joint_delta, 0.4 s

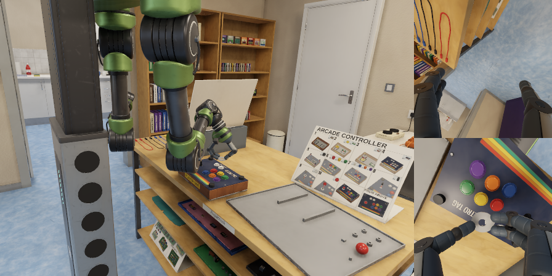R joints -43 13 99 -44 -108 -98, 471 37 925, 6 2 -100, -60 80 -2, 23, tips 0 -21 129, 12 20 131, -12 19 130. L joints 69 -9 126 -30 -114 -46, 166 595 941, 16 53 -83, -85 -36 -39, 126, tips 0 75 145, 12 -74 147, -12 -74 147. Torso joints 665. Base. Camera -236 -837 1366, 55 78 -29, 82 -57 4

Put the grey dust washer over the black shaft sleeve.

R400590348526554485485t500507497i500494498m500496498 B500500500
